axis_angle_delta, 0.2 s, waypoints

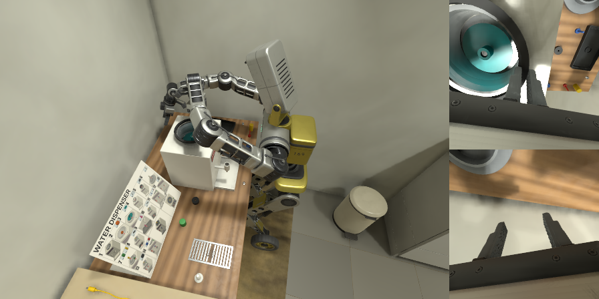R 679 -146 198, 35 17 -92, -45 89 0, 60. L 428 -37 342, 0 1 -100, -20 -98 -1, 10. Base. Camera 138 751 1066, 13 -64 -76, -98 -18 -1

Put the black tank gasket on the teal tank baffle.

right position: 0.0 0.0 0.0
left position: 0.0 0.0 -1.1; rotation: -0.86 -0.02 0.52 0.9; gripper: 0.0
base: 0.0 0.0 0.1
